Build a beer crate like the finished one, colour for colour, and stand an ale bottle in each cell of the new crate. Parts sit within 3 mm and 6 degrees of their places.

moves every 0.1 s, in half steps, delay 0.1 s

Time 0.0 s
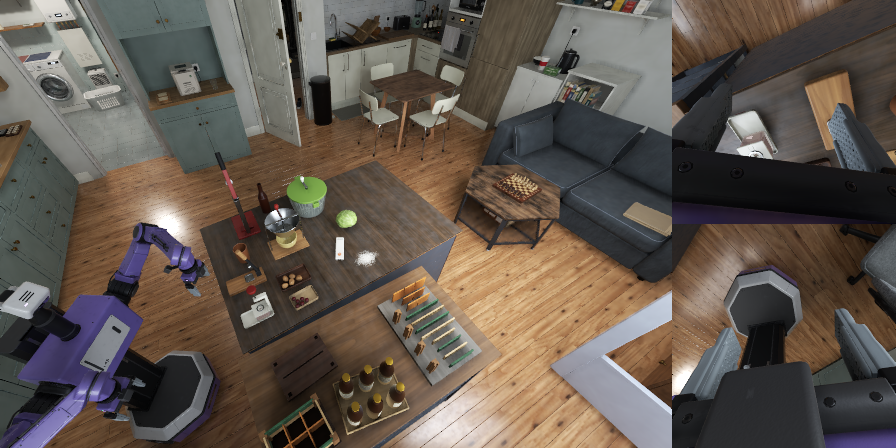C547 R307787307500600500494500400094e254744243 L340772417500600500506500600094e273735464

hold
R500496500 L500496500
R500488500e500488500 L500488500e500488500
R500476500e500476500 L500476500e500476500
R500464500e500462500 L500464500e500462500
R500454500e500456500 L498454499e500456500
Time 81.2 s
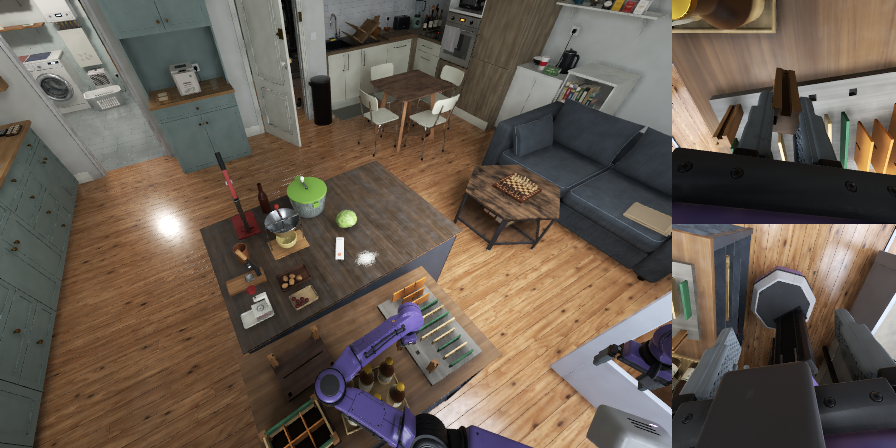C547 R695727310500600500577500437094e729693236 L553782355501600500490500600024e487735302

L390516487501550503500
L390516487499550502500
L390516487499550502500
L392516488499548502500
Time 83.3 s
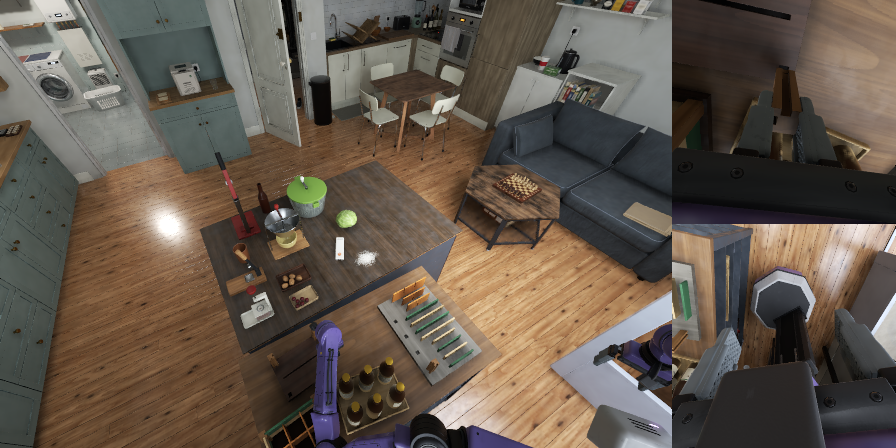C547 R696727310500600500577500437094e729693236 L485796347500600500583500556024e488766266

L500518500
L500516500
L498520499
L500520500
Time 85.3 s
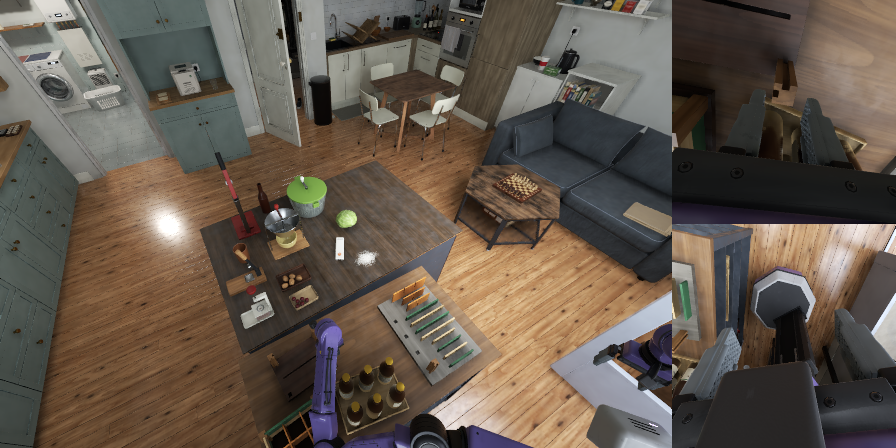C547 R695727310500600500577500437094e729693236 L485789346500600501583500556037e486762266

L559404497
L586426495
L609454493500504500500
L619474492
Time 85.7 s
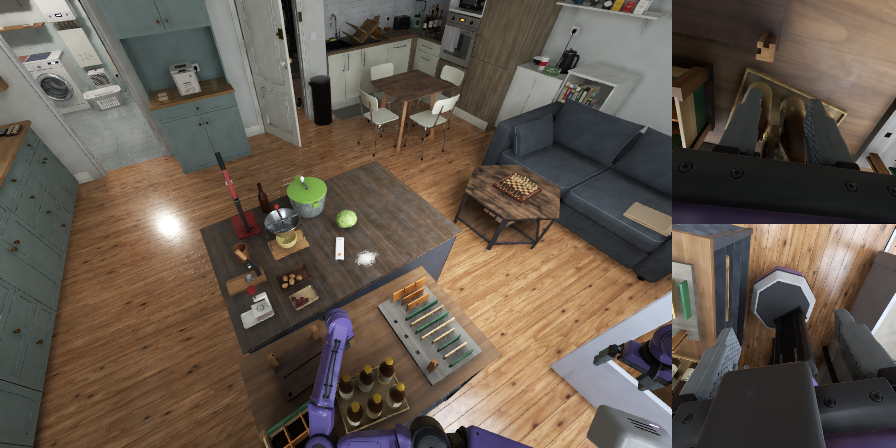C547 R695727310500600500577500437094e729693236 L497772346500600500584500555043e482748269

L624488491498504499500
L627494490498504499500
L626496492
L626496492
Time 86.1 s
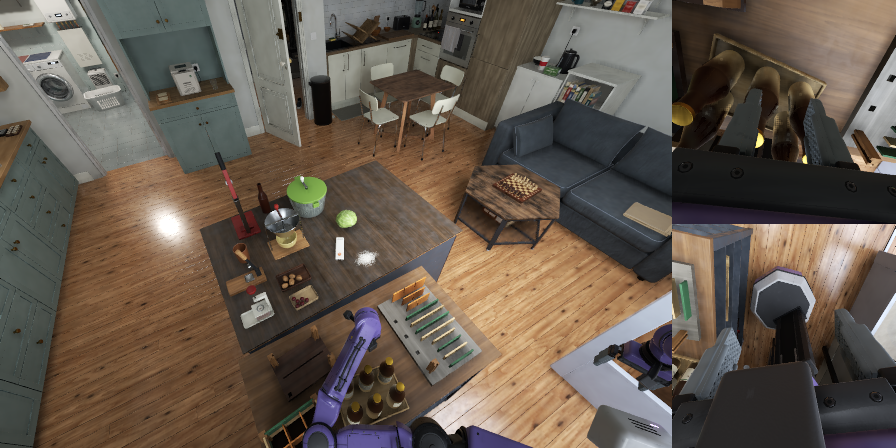C547 R696727310500600500577500437094e729693236 L520769344499600500585501553043e481742274

L626498492499504497500
L626496492
L626496492501504498500
L626496492500504500500
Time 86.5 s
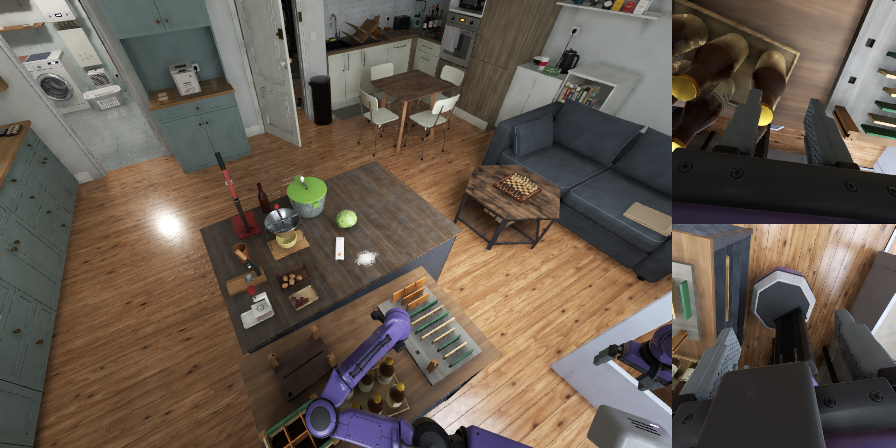C547 R696727310500600500577500437094e729693236 L543768343500600500586500551043e482737288

L626496492
L626498492501504498500
L624504491
L621516492501504498500
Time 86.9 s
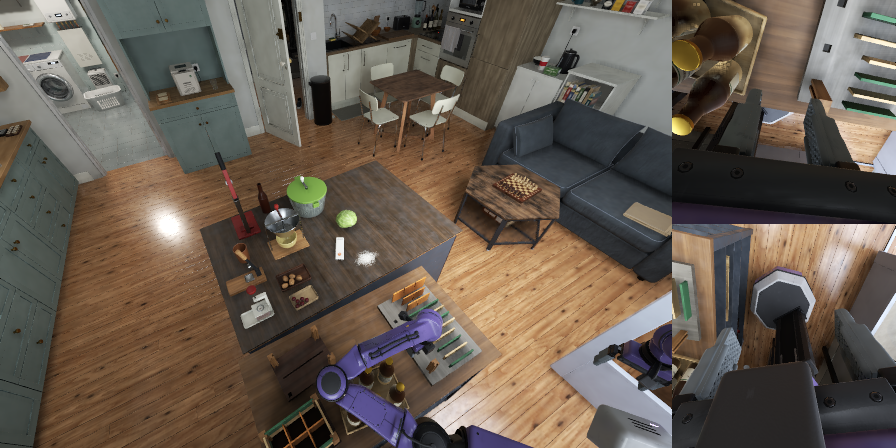C547 R696727310500600500577500437094e729693236 L567768341499600500587501549043e490731307

L609542493
L590570496e563506568
L558596499e542528543
L528608501e518540521
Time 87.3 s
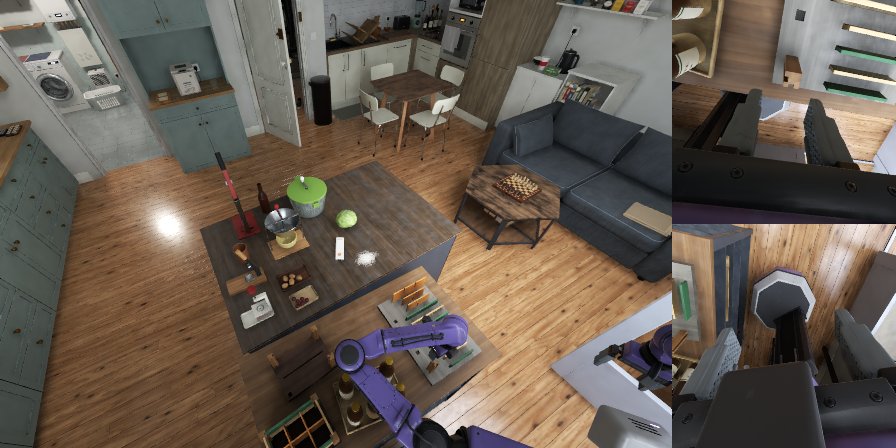C547 R696728310500600500577500437094e729693236 L586776340499600500588501547043e503728324

L506596502e500538504
L500574500
L500540500501502498500
L500518500
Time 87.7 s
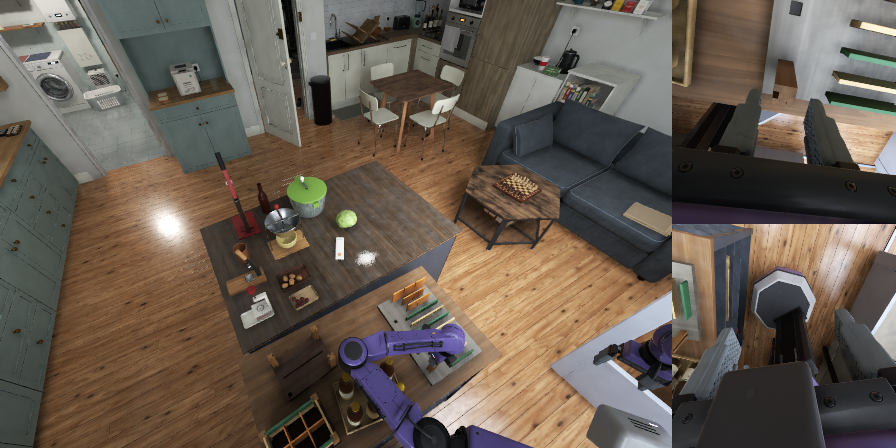C547 R695727310500600500577500437094e729693236 L588793340500600500588501547043e505734327

hold
hold
hold
L500518500
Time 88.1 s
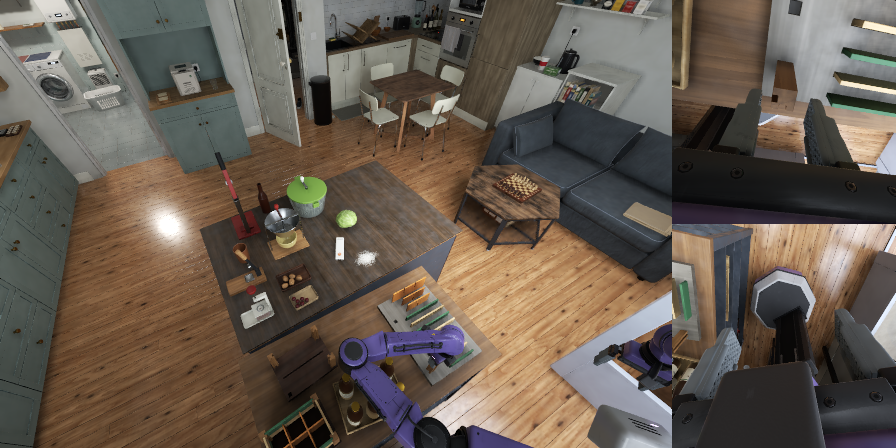C547 R696728310500600500577500437094e729693236 L588794340500600500589500547043e505735326

L500536500501498498500
L500548500
L499544502
L500530500
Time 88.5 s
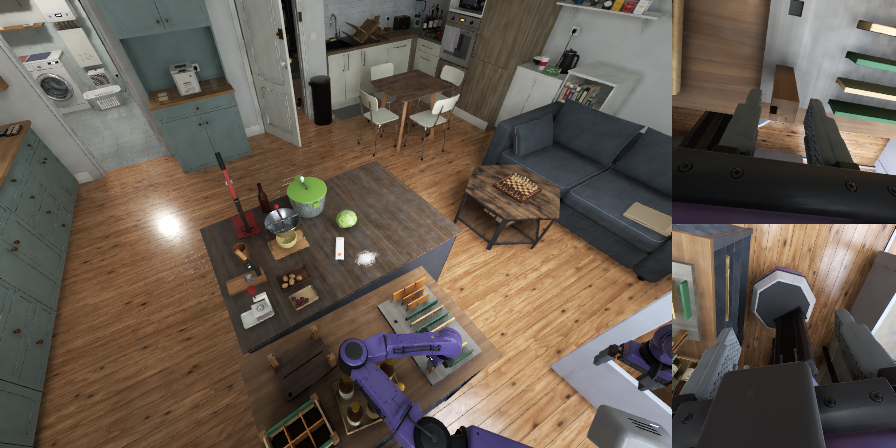C547 R696727310500600500577500437094e729693236 L588801340500600500588500547043e505737326

L500516500502500501460
L500504500502500501460
L500502500500500500460
L500500500500500500490
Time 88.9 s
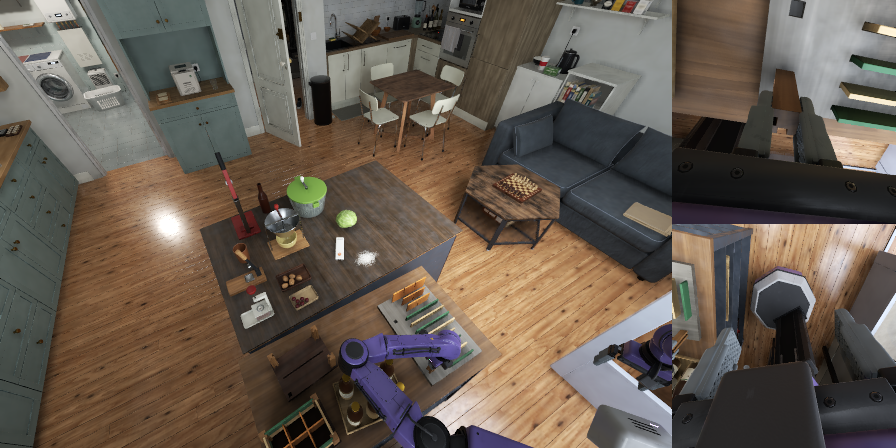C547 R696727310500600500577500437094e729693236 L588804340500600501588500547024e506738327

L500496500500500500490
L500478500500500500490
L500454500
L500420500
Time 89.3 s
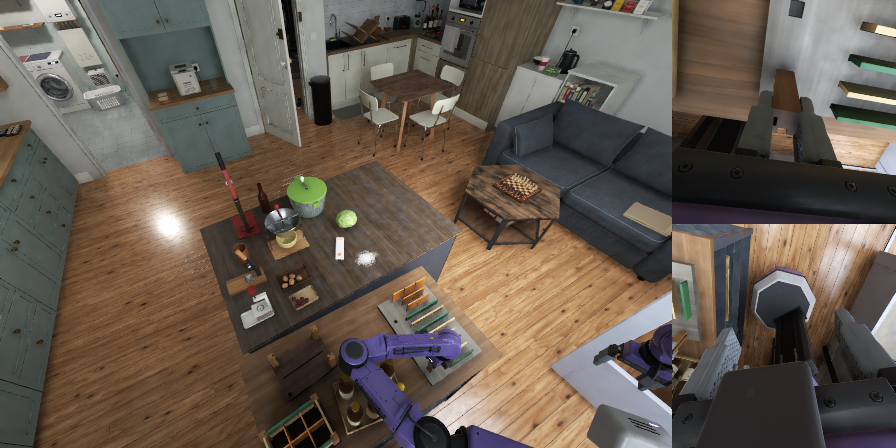C547 R696728310500600500577500437094e729693236 L588801340500600500588500547024e505737327

L497394501500498500500e496466495
L484382506500490500500e485466486
L464388515500478500500
L437410529499460502500
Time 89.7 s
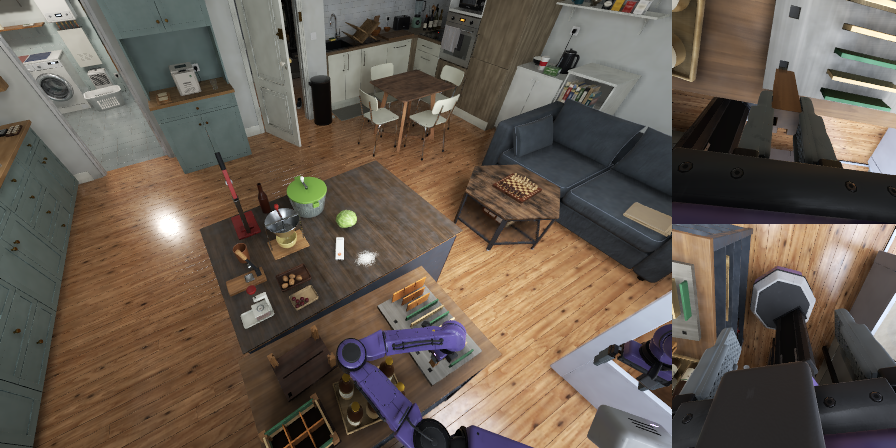C547 R696727310500600500577500437094e729693236 L586782341501600501586499551024e504732325

L412436539499444502500
L395464542499434502500
L388482543500430500500
L386494539500430500500
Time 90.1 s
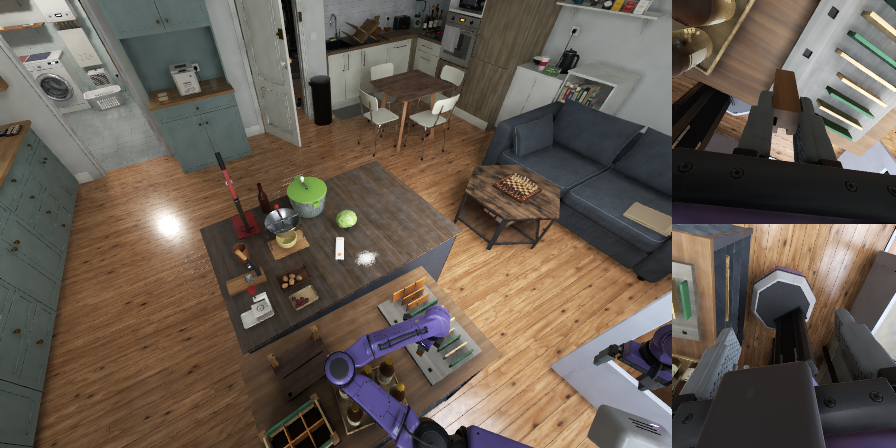C547 R696728310500600500577500437094e729693236 L570771348500600501563499578024e495729315

L383496535499430502500
L383498528499430502500
L382498525499428502500
L381498519502428501500
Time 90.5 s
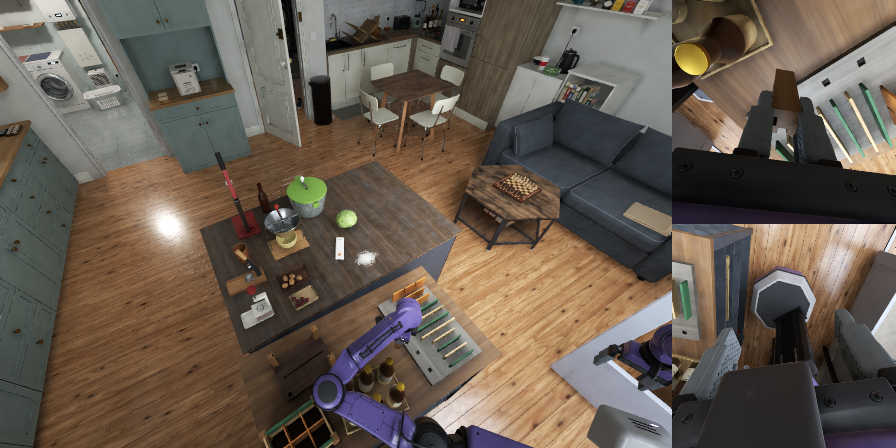C547 R696727310500600500577500437094e729693236 L549770354500600500523500597024e487733302

L380498514501428503500
L380500507499430502500
L379500501499430502500
L378500494500430500500e487506435
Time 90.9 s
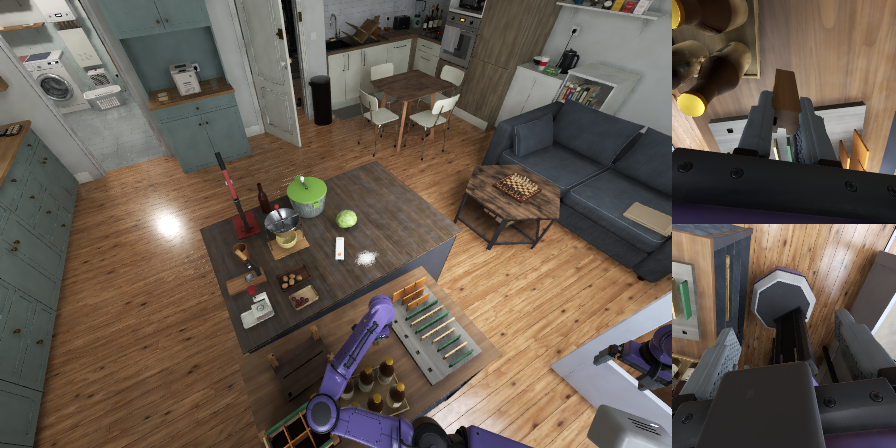C547 R696727310500600500577500437094e729693236 L527770356500600500478500597024e483738290

L380498488500430500500e490504434
L380498481499430502500e494504442
L383496476499430502500
L384498469499430502500
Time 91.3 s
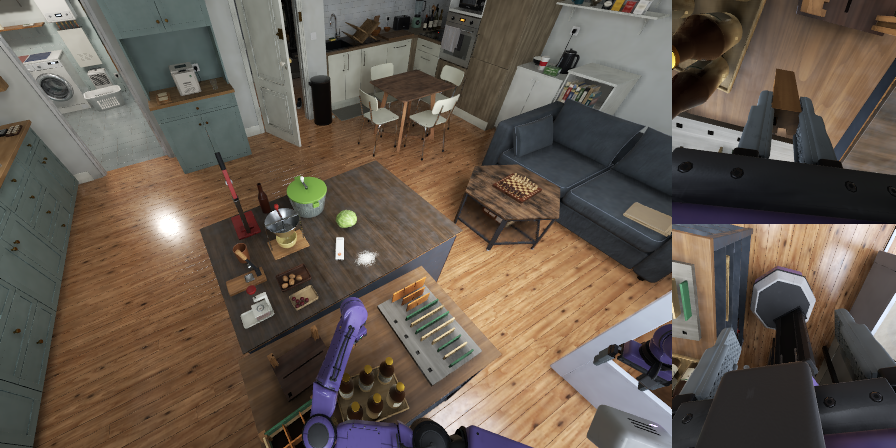C547 R696727310500600500577500437094e729693236 L504769354500600500437500578024e481739278

L388498464499430502500
L390498457500430500500
L393498451500430500500
L394498447502432501500
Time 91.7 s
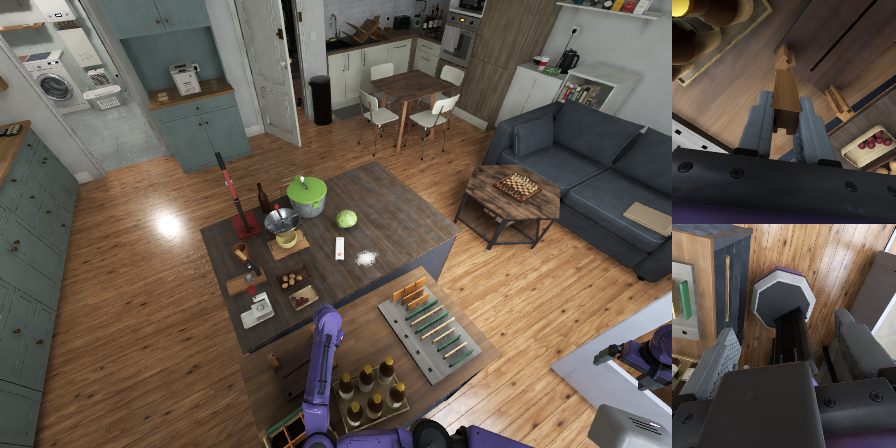C547 R696728310500600500577500437094e729692236 L483769347500600500409500542024e481739268

L396498444499432502500
L399496439499432502500
L404498435499430502500
L406504431500430500500e508498460
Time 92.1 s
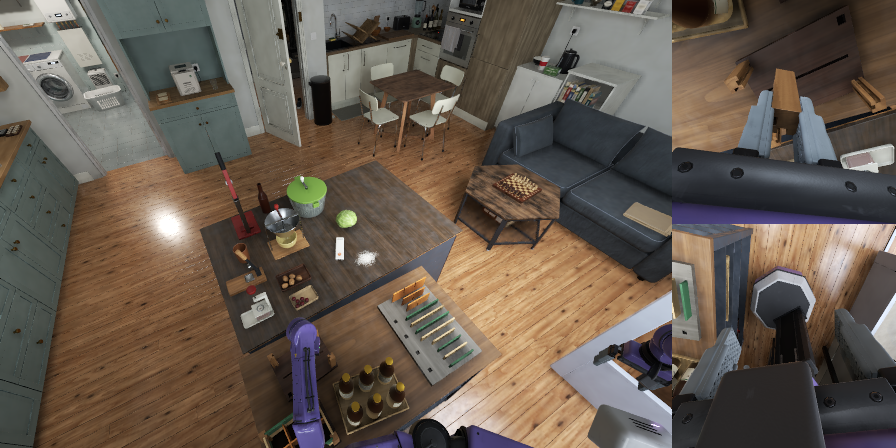C547 R696727310500600500577500437094e729692236 L464769336500600500400500498024e482738259

L408514428500432500500e510508461
L416536430500438500500
L426562437499444502500
L451590457500462500500
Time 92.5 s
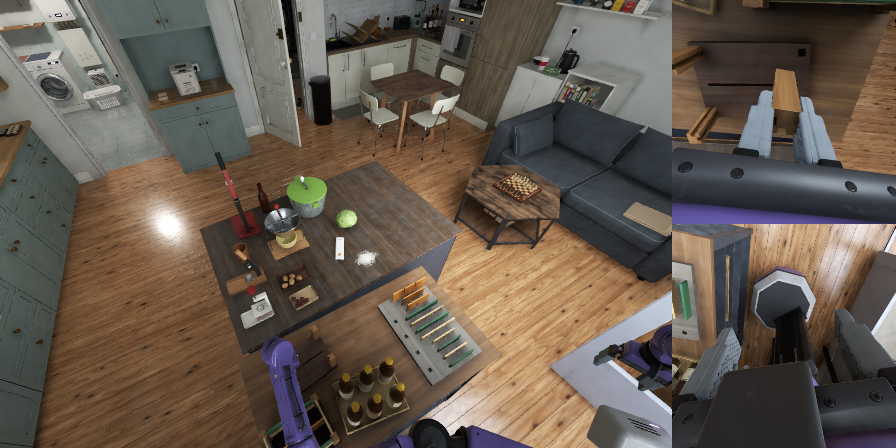C547 R696727310500600500577500437094e729693236 L447773323500600500410500456024e484739251

L474606477500480500500e512556484
L494596494e511556493
L500572500
L502544501
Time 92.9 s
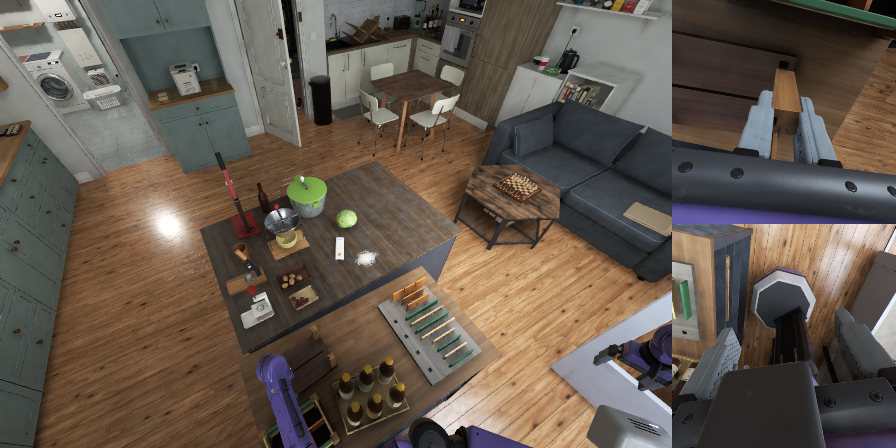C547 R695727310500600500577500437094e729693236 L442791318501600500417500444024e486747248

L503524499
L501510498
hold
L500500500
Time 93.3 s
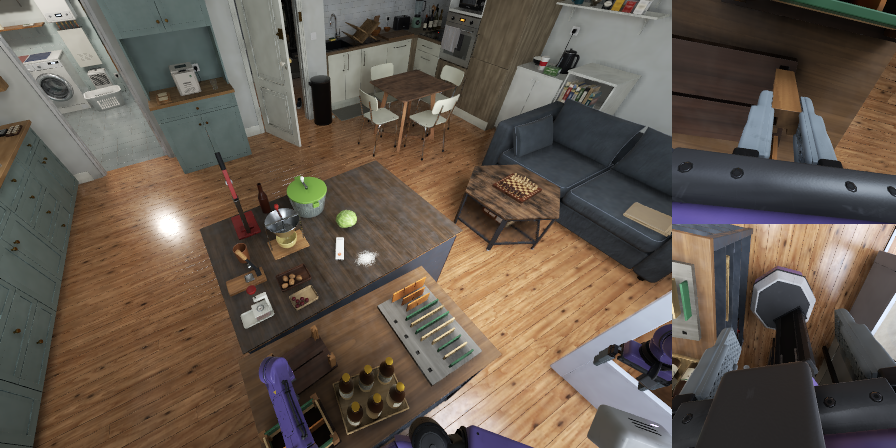C547 R696727310500600500577500437094e729693236 L442796318500600500417500445024e487750248

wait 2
L500504500
L500510500
L500516500
L500516500
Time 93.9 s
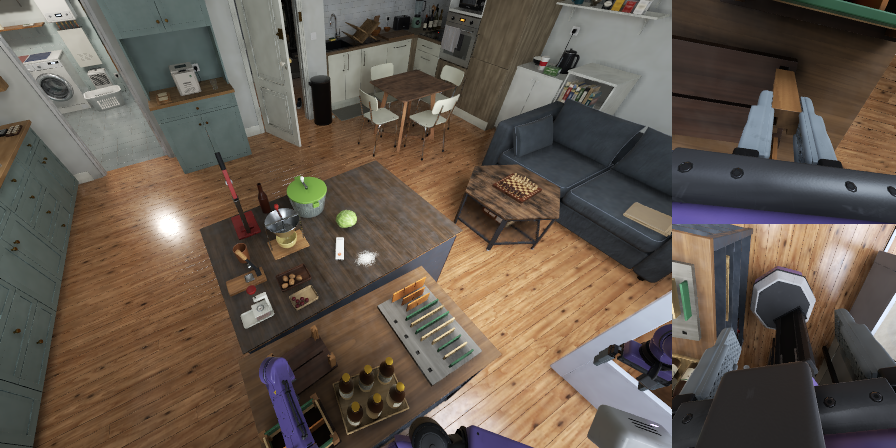C547 R696727310500600500577500437094e729693236 L442797318500600500417500445024e487751248

L500516500
L500514500
L500516500
L502518501
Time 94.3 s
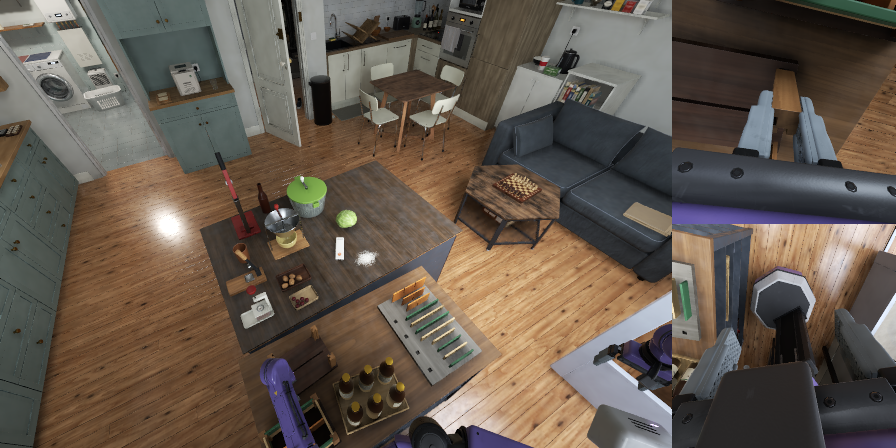C547 R696727310500600500577500437094e729693236 L442800318500600500417500445024e487752248

L502522501
L500522500502500501500e506520499
L500514500
L500506500
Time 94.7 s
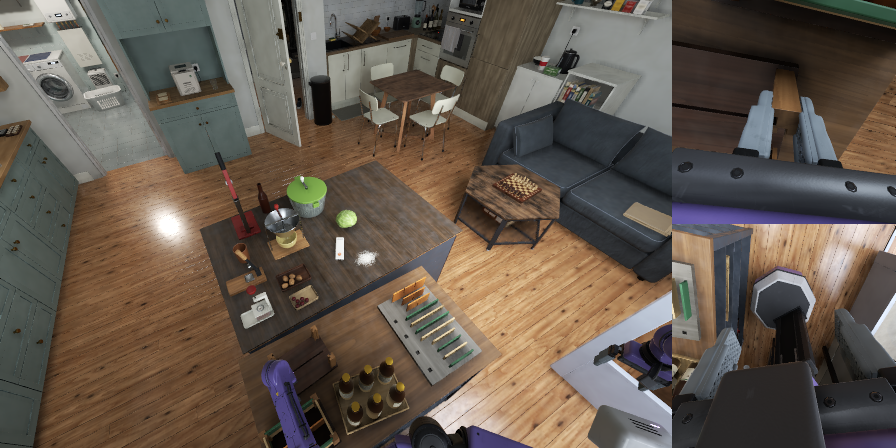C547 R696728310500600500577500437094e729693236 L442804318500600500417500445024e488754248

hold
hold
L499506502501500498513
hold
hold
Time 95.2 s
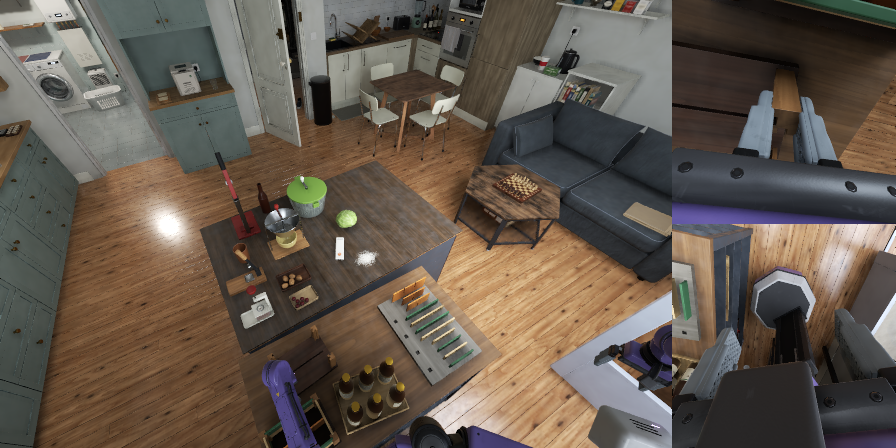C547 R696728310500600500577500437094e729693236 L442804318500600500417500445024e488755248

L498506499
L498502499
L498486499
L500462500
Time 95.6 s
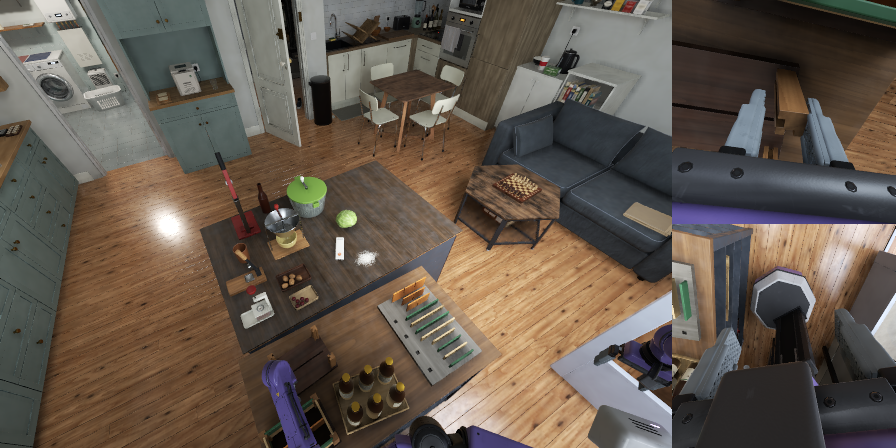C547 R696728310500600500577500437094e729693236 L442804318500600500417500445037e488755248

L505426503
L514400509500504500500e488454504
L537402528500512500500e486456515
L559424549498522499488
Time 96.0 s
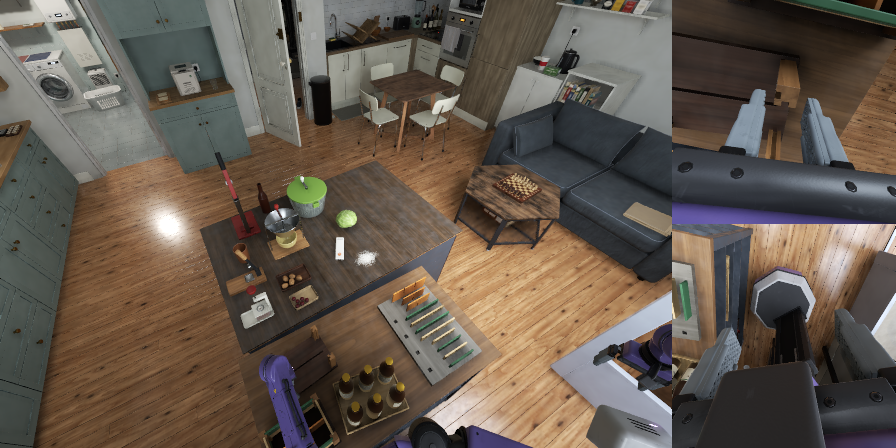C547 R696727310500600500577500437094e729693236 L444790319500600501416500446037e486749248

L580458567498530499500
L589484576500534500500
L595502579500536500500e489498540
L595510579500536500500e489504547
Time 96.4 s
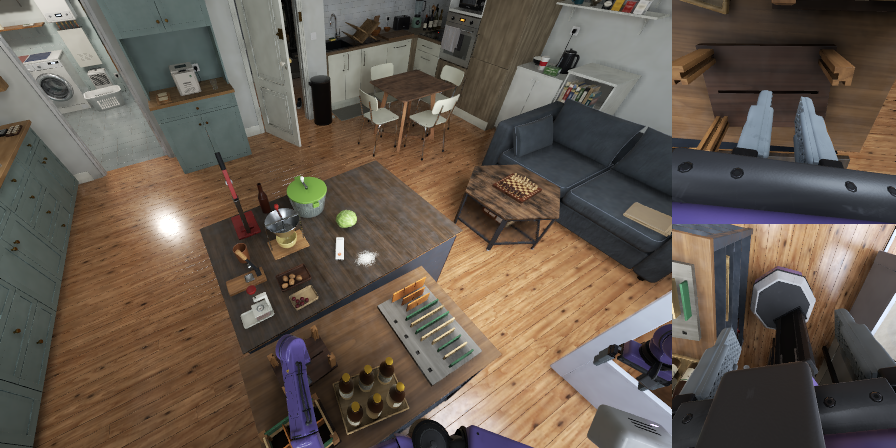C547 R696727310500600500577500437094e729693236 L458782332500600500407500463025e484743252

L596514577500536500500e489502555
L594514576500536500500e490500560
L593514578501536498500
L595514579501534498500
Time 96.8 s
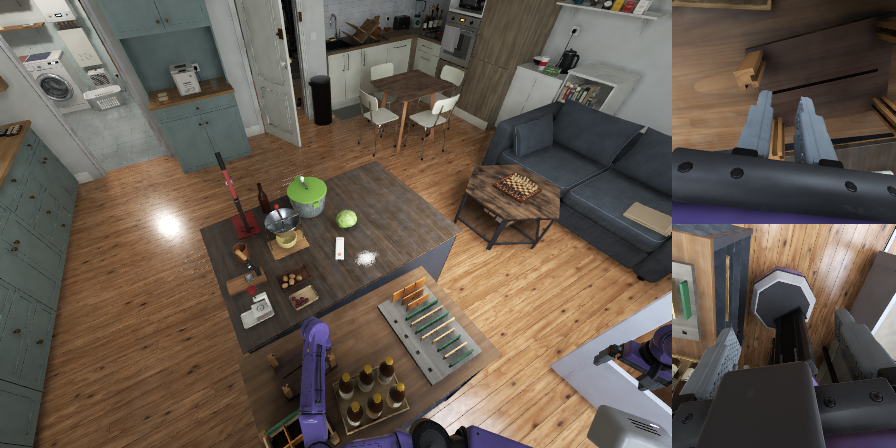C547 R696727310500600500577500437094e729693236 L476785346499600500401499486025e482743262

L595514579501534498500
L596514577500536500500
L594514576500536500500
L594514576500536500500
